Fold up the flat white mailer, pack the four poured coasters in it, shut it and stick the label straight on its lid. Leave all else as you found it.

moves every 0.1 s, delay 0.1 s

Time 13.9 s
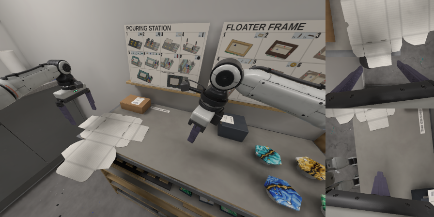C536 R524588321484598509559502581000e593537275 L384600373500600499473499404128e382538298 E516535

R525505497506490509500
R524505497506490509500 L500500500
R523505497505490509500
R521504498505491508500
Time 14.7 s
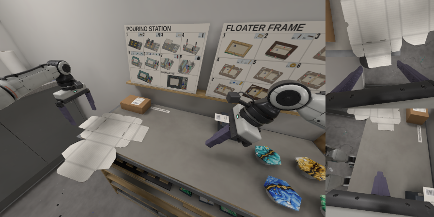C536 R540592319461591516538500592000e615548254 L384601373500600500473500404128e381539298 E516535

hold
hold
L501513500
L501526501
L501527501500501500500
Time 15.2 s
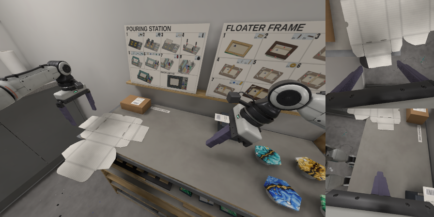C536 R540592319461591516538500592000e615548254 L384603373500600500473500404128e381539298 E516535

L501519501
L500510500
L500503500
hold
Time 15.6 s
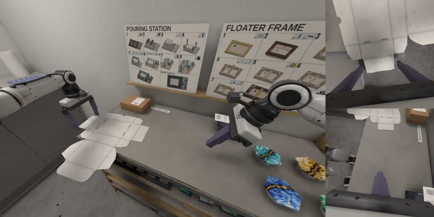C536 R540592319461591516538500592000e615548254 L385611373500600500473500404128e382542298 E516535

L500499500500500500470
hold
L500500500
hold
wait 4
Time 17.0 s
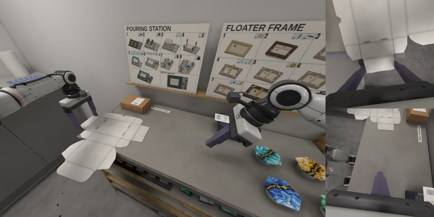C536 R540592319461591516538500592000e615548254 L385611373500600500473500404106e382542298 E516535

L518498495
L529500492500501500500
L537500489500502500500e496498497
L540500488500502500500e498498498
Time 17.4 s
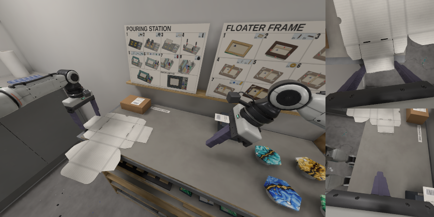C536 R540592319461591516538500592000e615548254 L392610371500600500472500404106e380542296 E516535

L541500488499502499500e500499501
L541500488499502499500e503500503
L541499489500502499500e505500505
L541500488500502499500e505500506
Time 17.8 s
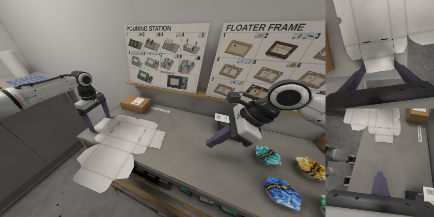C536 R540592319461591516538500592000e615548254 L410610365500600500469500405106e380541297 E516535

L541500488499502499500e508500508
L541500488499502500500e510500510
L541500489500502500500e512500511
L541500489500502500500e513500511
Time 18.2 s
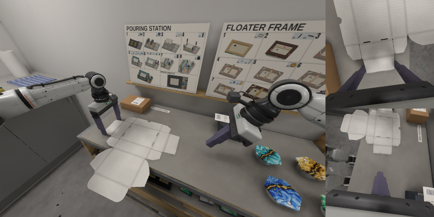C536 R540591319461591516538500592000e615548254 L428610360500600500467500406106e383541300 E516535

L541500488500502499500e515500512
L541500488500502499500e516500512
L541500488500502499500e518500513
L541500488499502500500e521500514
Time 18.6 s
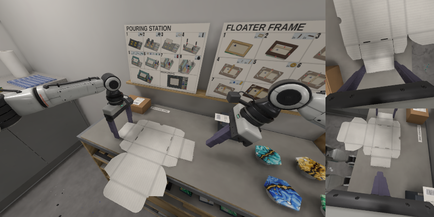C536 R540591319461591516538500592000e615548254 L446610355500600500464500407106e390541305 E516535

L539500489499502500500e522500514
L532501491e518500511
L523501493500501499500e513500507
L512500497
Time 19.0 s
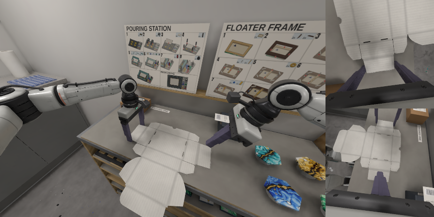C536 R540592319461591516538500592000e615548254 L462610351500600500462499408106e399541311 E516535

L504500499
hold
hold
E498500
E481500
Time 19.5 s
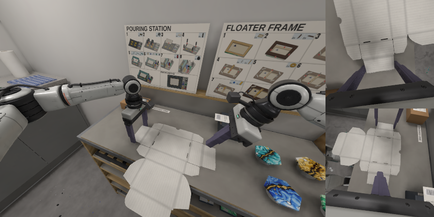C536 R540592319461591516538500592000e615548254 L465610350500600500461500408106e400541312 E516535

E452500
E423500
E407500
E413500
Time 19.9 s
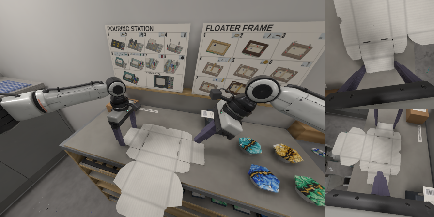C536 R525592325459591510523500597000e610548273 L447610343501600500477500403106e389541295 E507535

E439500
hold
hold
hold
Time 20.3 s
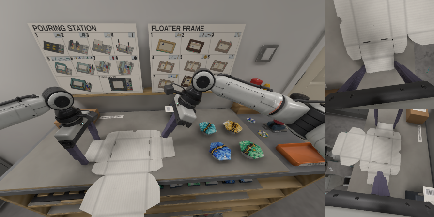C536 R495592330458591497493500600000e592548305 L415610323501600500507500400106e374541260 E489535

hold
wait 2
L500500500500500501522
hold
L500500500
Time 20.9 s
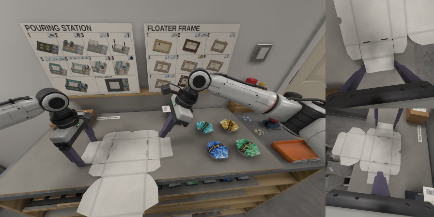C536 R494592330458591497491500600000e591548307 L414610322500600500508500400106e374541259 E488535

hold
hold
hold
R498501500
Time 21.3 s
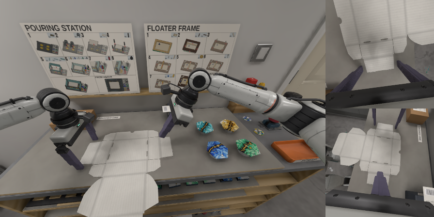C536 R494592330458591497491500600000e591548307 L414610322500600500508500400128e374541259 E488535

R484506497499498505500 L507492503
R465512492498496510500 L517482507500500500460
R453517489497495513500 L531483513500500500460
R448518488497495515500e481523504 L540493517500499500460
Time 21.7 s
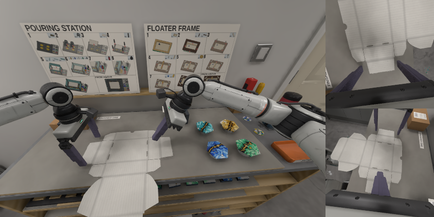C536 R484595327450586493487501599000e588552307 L419605324500600500508500400128e376540261 E488535

R447518489498495516500 L542499525
R447518489498495516500 L538500533501500500460e536496532
R455517490498496514500 L533501538501500500460
R466516492499497511500 L530501540501500499460
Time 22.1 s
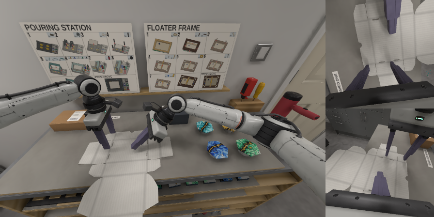C536 R461603322433572485479501598000e578563309 L436604336499600500509500400068e389538275 E488535

R480517495 L526504541500500499460
R492518498500500502500 L521507540501500500462
R498513500 L514511530
L507514518
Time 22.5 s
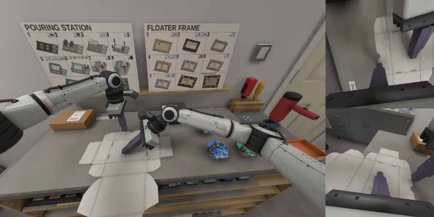C536 R453608321427566483477499597000e573570308 L447606353500600499509499400000e410539287 E488535

L501514508
L500510503
L499505498500500500500
L499503494
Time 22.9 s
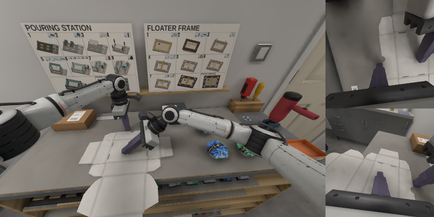C535 R453608321426565483477499597000e573571308 L448610357500600500509500400000e416542289 E488535

L500500493
L500496495
L500492496
L500490495
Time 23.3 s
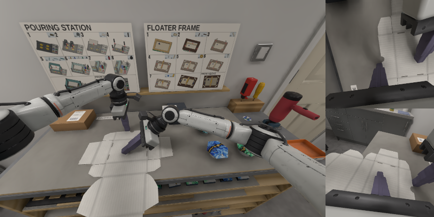C536 R453607321426565483477499597000e573571307 L448609355500600501509501400000e413542288 E488535

L500489494
L500489494e497491499
L500496500
L499506508
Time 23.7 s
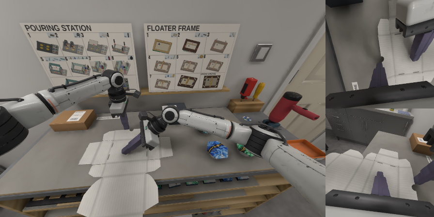C536 R453608321426565483477499597000e573572307 L448605354500600501509501400000e412539287 E488535

L499513509
L499516505
L499512502
hold
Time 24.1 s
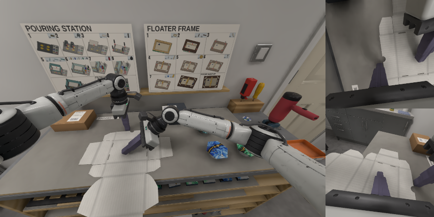C535 R453608321426565484477499597000e573571307 L448610356500600500509500400000e416542289 E488535

hold
L500500496
L500500493
L499497494
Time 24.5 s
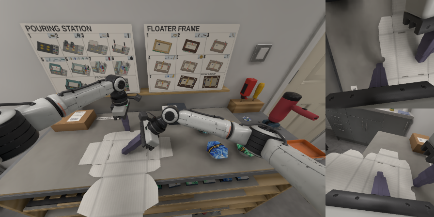C535 R453608321426565483477499597000e573571307 L448611355500600500509500400000e415542288 E488535

L500493496
L500491495
L500491494
L500492493
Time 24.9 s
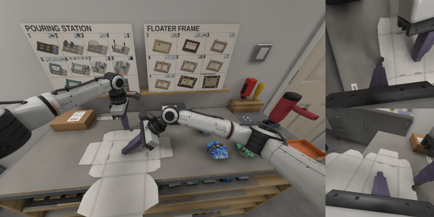C536 R453608321426565483477499597000e573571307 L448607354500600501509501400000e412541288 E488535

L500492492
L500491489
L500491487
L501493485
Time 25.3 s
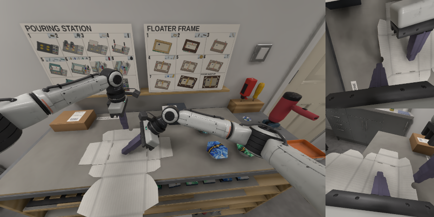C536 R453608321426565483477499597000e573571307 L448603351500600501509501400000e409539286 E488535

L501496483e488493494
L501501480e486495493
L501505479e485502493
L502508480e486504493
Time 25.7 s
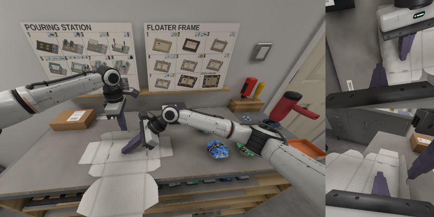C535 R453607321426565483477499597000e573571307 L449600344500600501509501400000e404535284 E488535

L502510481
L501512483
L501514486
L501514489
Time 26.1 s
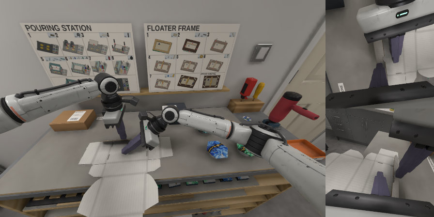C535 R453608321426565483477499597000e573571307 L449604336500600501509501400000e398538281 E488535

L501513490
L501512491
L500509494
L497495502497500500500
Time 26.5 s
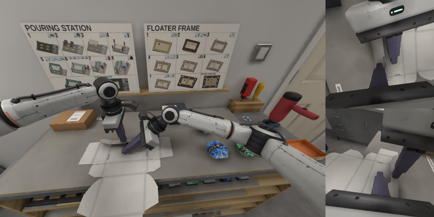C535 R453608321426565483477499597000e573571307 L450606335500600503510503401000e396539280 E488535

L492479510
L480470509500501498500
L471472500503502495540
L468483485507503491540
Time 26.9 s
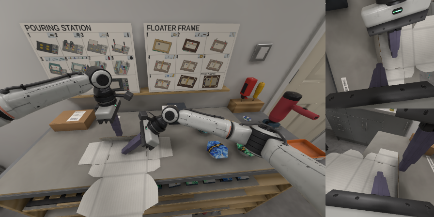C536 R453608321426565483477499597000e573571307 L444596337502600502509502400000e396536280 E488535

R503511499499499497500 L471493474510505488540e444506449
R501504496499497496500 L472498469511506487540e446509440
R499496492500494495500 L473499469511505486540
R497494486501490495500 L473498468511505486540
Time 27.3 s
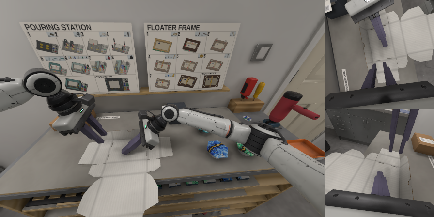C536 R453607320428567481474500597000e572571308 L431592325520597517503516401036e374537259 E488535

R497497482502487496500 L473497467511505486540
R498505487501491497500 L477498466511506486535
R500511494500496498500 L481501465511506486500
R500509498 L487503462511505487500
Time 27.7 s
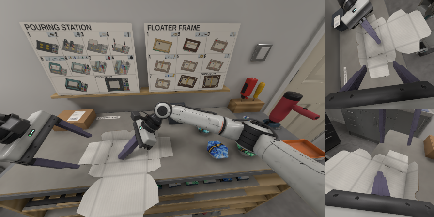C536 R452607314435570472461500592000e567569309 L421592311542586530500533406098e361543227 E488535

L492506459510505487500
L498509457510506486500
L503511456511506486500
L506511455511506486500
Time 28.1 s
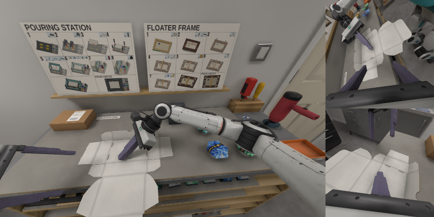C536 R452608314435570472460500592000e566569309 L418594293560569539502548413098e361540196 E488535

L507511455511506487500e518495456
L506509461510505489500
L505506469508504491500
L503506478505503494500
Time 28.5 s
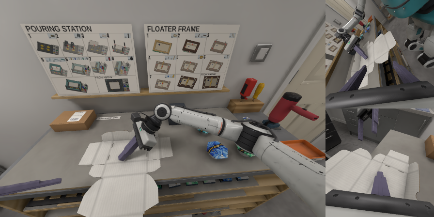C535 R452608314435570472460500592000e566569309 L421599275574550545506561421098e369537176 E488535

L502504486503503496500
L502502493502502498500e503505495
hold
R501506499500500499500 L500500500
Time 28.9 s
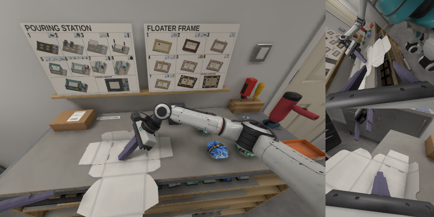C536 R452608314435570472460500592000e566569309 L422600269578544545507565424098e372538171 E488535

hold
L502502502
L514509509e493508510
L528516517e486511521
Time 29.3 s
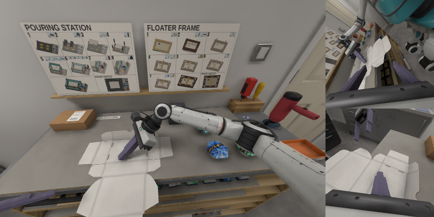C536 R452608314435570472460499592000e567569309 L423601270578544545507565424098e372538171 E488535

L536520521e482508534
L538519521499500500472e483506538
L533505515
L525486508500499500460
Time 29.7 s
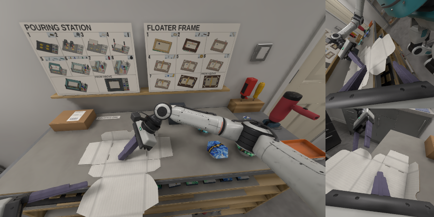C536 R452608314435570472460500592000e567569309 L439608278578544544507564423098e365542184 E488535

L515468506499499500460
L506460510498500500460
L500475527495500500473
L500495540491500499500
